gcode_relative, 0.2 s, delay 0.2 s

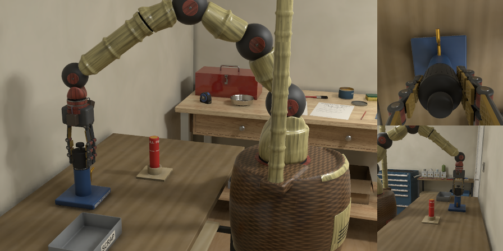R 581 388 998, 0 -1 -100, -96 -29 0, 54. Camera -573 1493 1628, 52 -79 -31, -83 -55 0

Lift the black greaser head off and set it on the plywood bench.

G91 G1 X0.0 Y-0.2 Z0.6 A-0.3 B0.0 C23.9 S46.3
